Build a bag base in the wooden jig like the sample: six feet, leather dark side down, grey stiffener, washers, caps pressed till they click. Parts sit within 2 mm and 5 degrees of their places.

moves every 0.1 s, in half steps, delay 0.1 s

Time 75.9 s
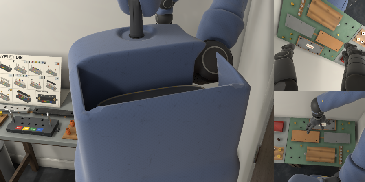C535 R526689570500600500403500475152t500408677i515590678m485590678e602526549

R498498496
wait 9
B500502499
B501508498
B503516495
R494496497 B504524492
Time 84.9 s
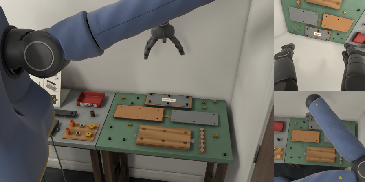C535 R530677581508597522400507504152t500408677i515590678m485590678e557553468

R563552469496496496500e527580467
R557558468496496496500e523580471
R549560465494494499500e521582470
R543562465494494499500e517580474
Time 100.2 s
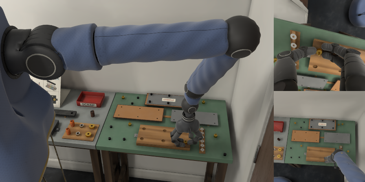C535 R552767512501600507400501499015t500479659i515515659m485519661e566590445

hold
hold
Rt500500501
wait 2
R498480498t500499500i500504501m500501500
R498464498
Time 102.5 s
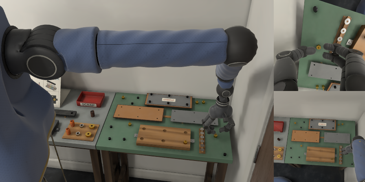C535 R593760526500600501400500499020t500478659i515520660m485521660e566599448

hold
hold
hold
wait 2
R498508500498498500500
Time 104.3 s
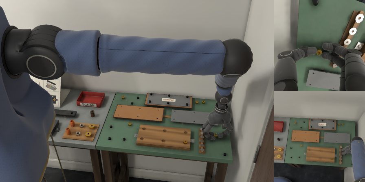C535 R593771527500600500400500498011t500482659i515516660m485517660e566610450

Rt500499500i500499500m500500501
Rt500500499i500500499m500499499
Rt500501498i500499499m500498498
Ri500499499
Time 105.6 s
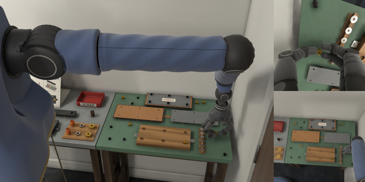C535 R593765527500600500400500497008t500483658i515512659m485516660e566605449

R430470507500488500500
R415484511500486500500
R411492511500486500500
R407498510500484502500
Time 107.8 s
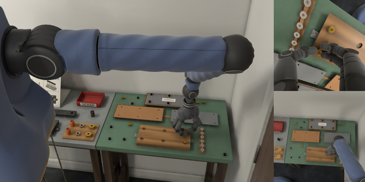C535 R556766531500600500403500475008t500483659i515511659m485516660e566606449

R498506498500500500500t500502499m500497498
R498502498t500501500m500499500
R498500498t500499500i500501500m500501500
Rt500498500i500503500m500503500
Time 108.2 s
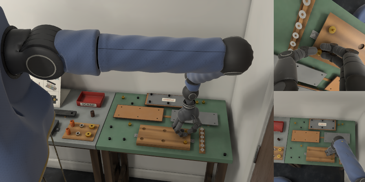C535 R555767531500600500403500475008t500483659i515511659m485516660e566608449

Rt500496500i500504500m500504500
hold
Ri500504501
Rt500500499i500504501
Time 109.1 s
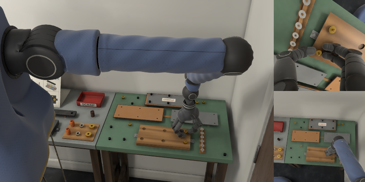C535 R555767531500600500403500475017t500479658i515518660m485520660e566608450

R498460498
R498470500t500499501
R505482510500498500500
R512492521500494500500
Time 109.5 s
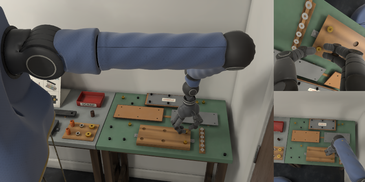C535 R555761531500600500403500475019t500478658i515520660m485520660e566603449

R523498544502490498500
R535498567504488498500
R543496582504486498500
R545496588504482498500e491572533
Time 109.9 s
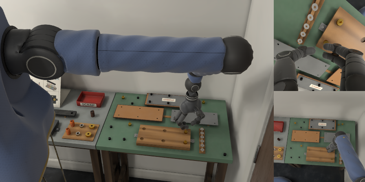C535 R562760542500600502405501467020t500478659i515520660m485520660e566613452

R545496588506482495500
R548494592506482495500
R548496590504482496500
R548496590506482495500
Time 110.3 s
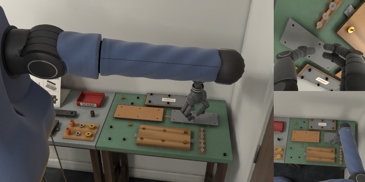C535 R572760562501600505411503455020t500478659i515520660m485520660e563627461

R548496590506482495500
R548496590506484495500
R548496590506484495500
R547496588506484495500
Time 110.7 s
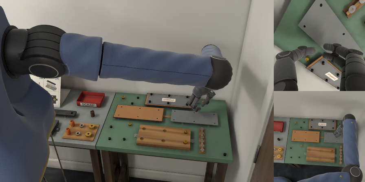C535 R581760579501600508416505446020t500478659i515520660m485520660e560637471

R540496576506484497500
R533496563504488498500
R524494542504492496500
R513494525
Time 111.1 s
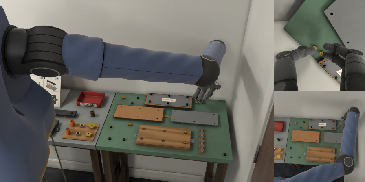C535 R591760597500599511423507436020t500478659i515520660m485520660e553644490

R505494508502498498500
hold
R500496498502500498500
hold
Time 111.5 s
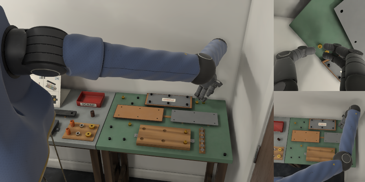C535 R592760599501599512424508435020t500478659i515520660m485520660e552644491

hold
hold
hold
R498494496
R497494494
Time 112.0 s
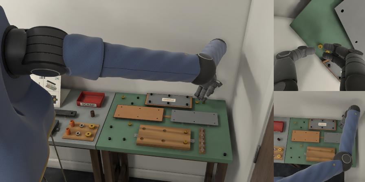C535 R592760599502599512424509435020t500478659i515520660m485520660e552644491

hold
hold
R498496498
hold
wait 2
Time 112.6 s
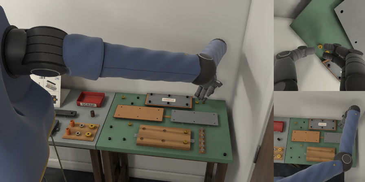C535 R592760599502599512424509435020t500478659i515520660m485520660e552644490

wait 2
R496508498
R494520501
R494534501
R496540498
R496534498
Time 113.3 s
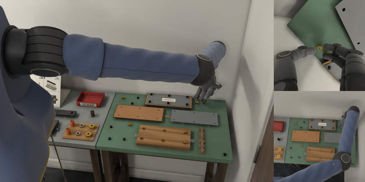C535 R592766599501599512424509435020t500478659i515520660m485520660e550648493

R498520496
R498508496
hold
hold
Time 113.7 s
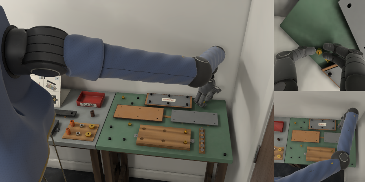C535 R592771599502599512424509435020t500478659i515520660m485520660e550649493

Rt500505500i500496501m500496500
Rt500506500m500495500
Ri500495500m500495500
Rt500504500i500495500m500495500
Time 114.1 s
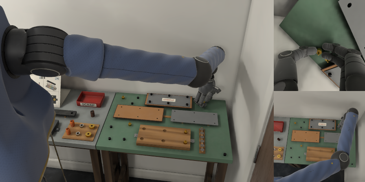C535 R592771599502599512424509435011t500483659i515516660m485516660e550649493

Rt500499500i500499500m500499500
Rt500500498i500499499m500499499
Rt500501497m500498498
Rt500503498i500497499m500497499
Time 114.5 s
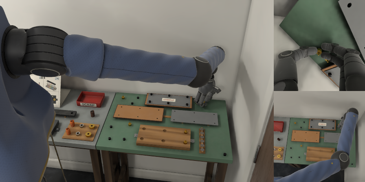C535 R592771599502599512424509435010t500483658i515514660m485515660e550649493

hold
hold
R498480496
R496464496m500496498
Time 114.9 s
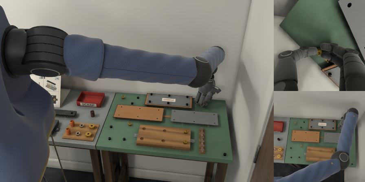C535 R592770599502599512424509435008t500483658i515512659m485516661e550649493

R491450489500496500500
R477446476500492500500
R459454458500488500500
R444468444500482500500
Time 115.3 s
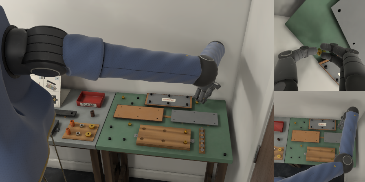C535 R589761596502599512427510433008t500483658i515511659m485516661e553644488

R432484431500478502500
R428494423500476502500
R423498422500476502500
R423498422500474502500
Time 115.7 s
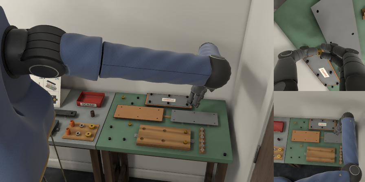C535 R575759582500599513438510422008t500483658i515511659m485516661e560636472

R424498423500474502500
R424498423498474502500
R424498423498476502500
R424498423500476502500
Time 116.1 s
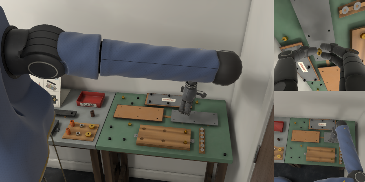C535 R557759564498599512455510411008t500483658i515511659m485516661e564621458

R425498421500474502500
R425496421500474502500
R426496423500476502500
R426498425498476502500
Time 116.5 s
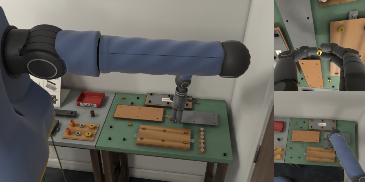C535 R544759550496599512470510405008t500483658i515511659m485516661e566612452

R433498433498478502500
R446498445500482502500t500502500m500495498
R462498462500488502500
R477496476500492502500
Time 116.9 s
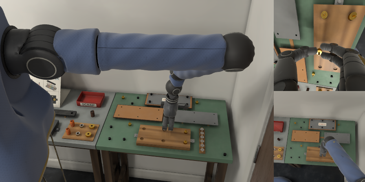C535 R531759538494599511484510402008t500483659i515511659m485515660e566605449

R489498487
Rt500504499
hold
hold
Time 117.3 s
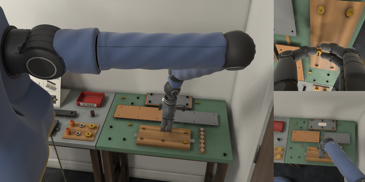C535 R529759535493599511486510401005t500484659i515511659m485513660e566603448

Rt500501500i500501501m500500501
hold
hold
R498498500
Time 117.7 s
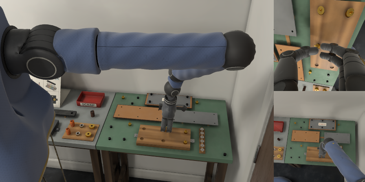C535 R529759535493599511486510401003t500486659i515512660m485512660e566603448

hold
hold
hold
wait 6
R498496500496500498500t500492500i500508500m500508500
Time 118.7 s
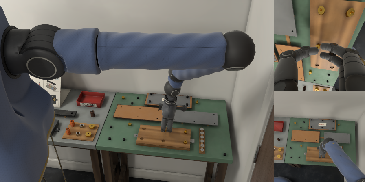C535 R529759536493599511486510401003t500486659i515512660m485512660e566603448

R500494502493500495500
R500496504489500491500i500507500m500507500
R503496506487500489500
R501498506487500493500
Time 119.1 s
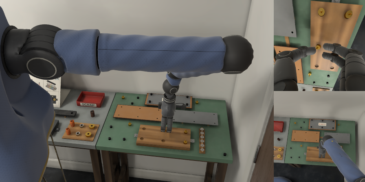C535 R530759536497600505487504401019t500479659i515520660m485520660e566607450

R502496504491500495500
hold
hold
hold
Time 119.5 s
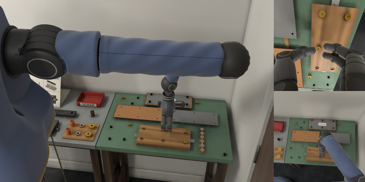C535 R530759537499600500487500401020t500478659i515521660m485520660e566613452

hold
hold
R498498498
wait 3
R496506500
R496516500
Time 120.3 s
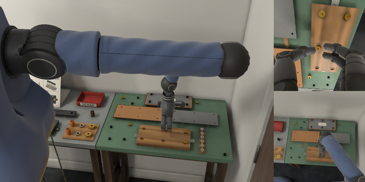C535 R530759537500600500487500401020t500478659i515521660m485521660e566614452

R496528500
R498530500
R498526498
R498516498
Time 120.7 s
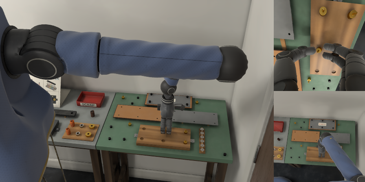C535 R530764537499600500487500401020t500478659i515521660m485521660e565618454

R498506498
hold
hold
Rt500506500i500495500m500495500
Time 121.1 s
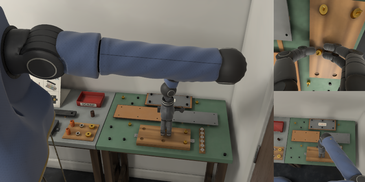C535 R530767537500600500487500401020t500478659i515521660m485521660e565620454

hold
Rt500506500i500495500m500495500
Rt500504500i500495500m500495500
Rt500500499i500500499m500498499
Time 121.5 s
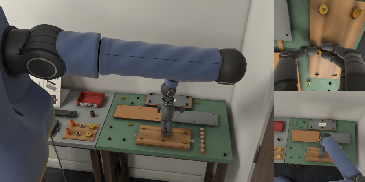C535 R530767537500600500487500401010t500483659i515516660m485517661e565620454

Rt500501498i500500499m500497498
R498498496t500501497
R497498494t500504498i500498500m500496498
R495500494
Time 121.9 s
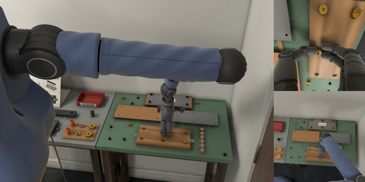C535 R530767537500600500487500401010t500483658i515515659m485516660e565620454

Rt500504499m500497499
R498498496
R498498498
Rt500502499m500498499
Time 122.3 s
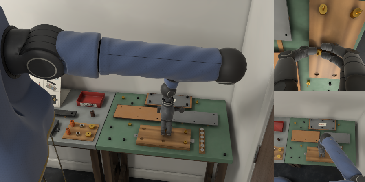C535 R530767537500600500487500401009t500483659i515513659m485516660e565620454

Rt500499500m500499500
Rt500498500i500502500m500501500
Rt500497500i500504500m500503500
Rt500497500m500504500
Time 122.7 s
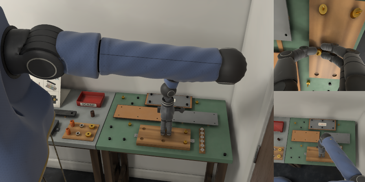C535 R530767537500600500487500401011t500481659i515514659m485516660e565620454

hold
Ri500502500m500501500
hold
Ri500502501
hold
Rt500501500
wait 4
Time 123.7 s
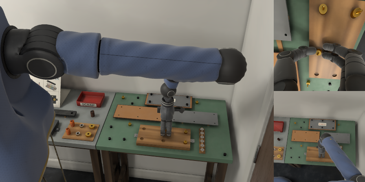C535 R530767537500600500487500401016t500480659i515519660m485519660e565620454

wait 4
R498490498
R498484500
R496482500
R494484499
R490488497
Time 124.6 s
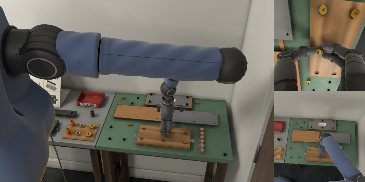C535 R530765537500600500487500401016t500480659i515519660m485519660e565619454

R487494495
R489498493
R493498491
R495496490
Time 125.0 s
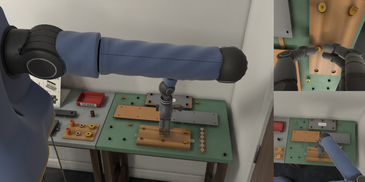C535 R528764537500600500487500401016t500480659i515519660m485519660e565618454

R495496490
hold
hold
R502494504
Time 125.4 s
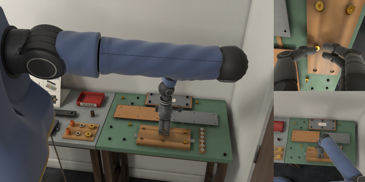C535 R527764535500600500487500401016t500480659i515519660m485519660e565617453

R505490508
R509482509
R511474505
R508480501
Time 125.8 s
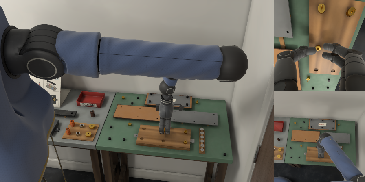C535 R529762537499600500487500401016t500480659i515519660m485519660e565616453

R502490500
hold
hold
hold
hold
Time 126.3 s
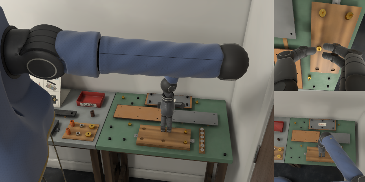C535 R530760537500600500487500401016t500480659i515519660m485519660e566615453

hold
R505496508500498498500t500498500i500502500m500501500
R516494520502494498500
R535494543504486498500
R551496561506480495500m500501500
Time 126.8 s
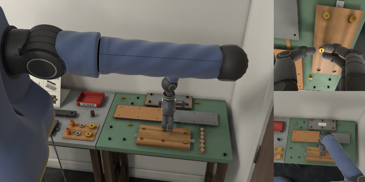C535 R533760540500600501490501401019t500478659i515520660m485520660e565616453

R562498576505476493500
R567496584505476493500
R569496583507474493500
R569496583507474493500e491532533
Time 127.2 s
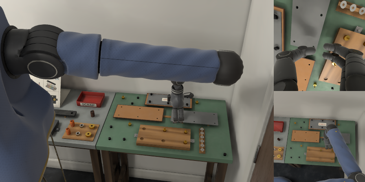C535 R546760557503600504507504400020t500478659i515520660m485520660e564623458

R569494583510474495500e490534537
R569494585510474495500e488536537
R569496583510474495500
R569494585509474493500
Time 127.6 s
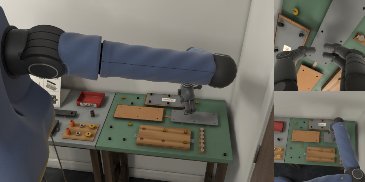C535 R562760575504599510527509404020t500478659i515520660m485521660e562630465

R569496583510476495500
R569496581510476495500
R562494572508478495500
R548494559508482495500
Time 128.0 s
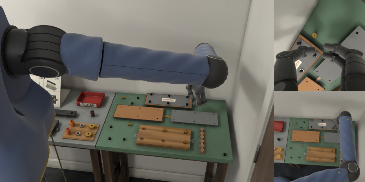C535 R578760595503599517545514412020t500478659i515520660m485521660e557639478

R532496541506488495500
R520496522504492498500
R507494509
R502494500
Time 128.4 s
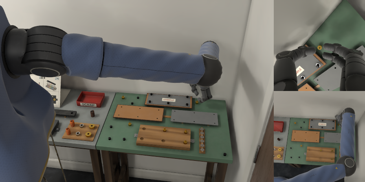C535 R583760601502598519551515416020t500478659i515520660m485521660e556641483

hold
hold
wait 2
R498496498
hold
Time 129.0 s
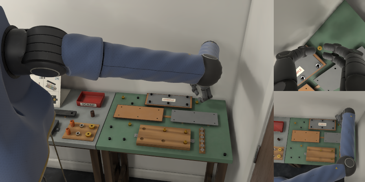C535 R583760601503598519551515416020t500478659i515520660m485521660e556641483

hold
R496506500
R496518502
R494532501
R496538498
R498532498
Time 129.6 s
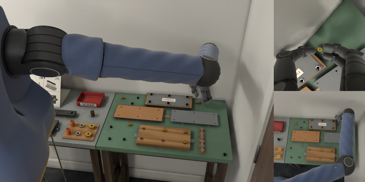C535 R583764602503598519551515416020t500478659i515520660m485521660e554643485

R498518500502500498500
R498506498
hold
hold
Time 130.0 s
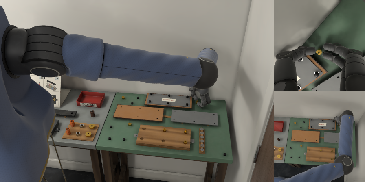C535 R583770602503598520552515416020t500478659i515520660m485521660e553646486

Rt500505500i500496500m500495500
Ri500495500
Rt500505500i500495500m500495500
Rt500504500i500495500m500495500
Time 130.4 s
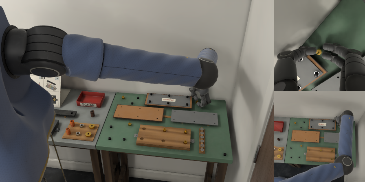C535 R583770602503598520552515416014t500481659i515518660m485517660e553646486

Rt500499500m500499500
Rt500500498i500500499m500498498
Rt500501498i500500499m500498498
Rt500502498
